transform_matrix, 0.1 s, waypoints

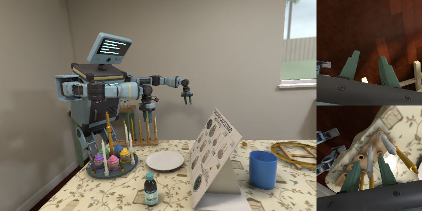R 497 37 157, -1 1 -100, 100 -5 -1, 34. L 448 708 153, 8 9 -99, 100 -1 8, 40. Base. Camera 1247 -778 470, -61 77 -19, 79 61 -6
right matrix: 0.052 0.999 -0.012 0.497 0.999 -0.052 0.006 0.037 0.005 -0.012 -1.000 0.157; gripper: 0.034
left matrix: 0.005 0.997 0.080 0.448 0.996 -0.012 0.087 0.708 0.088 0.079 -0.993 0.153; gripper: 0.040
base: 0.000 0.000 0.000

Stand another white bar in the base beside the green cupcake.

right matrix: 0.052 0.999 -0.012 0.497 0.999 -0.052 0.006 0.035 0.006 -0.012 -1.000 0.158; gripper: 0.000
left matrix: 0.005 0.997 0.080 0.447 0.996 -0.012 0.087 0.708 0.088 0.079 -0.993 0.153
base: -0.001 0.000 0.000
